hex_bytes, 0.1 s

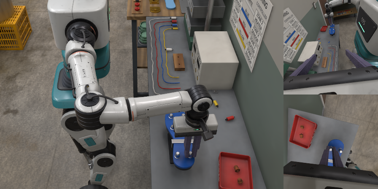R 165 858 623, 1 100 1, -100 1 -9, 14. L 23 594 1315, 24 66 -72, -97 12 -22, 128. Base. Camera 956, 0 69 73, 100 0 0

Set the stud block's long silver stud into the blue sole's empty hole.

8018008007F77F5A9DFFF800800800800800800000800800800
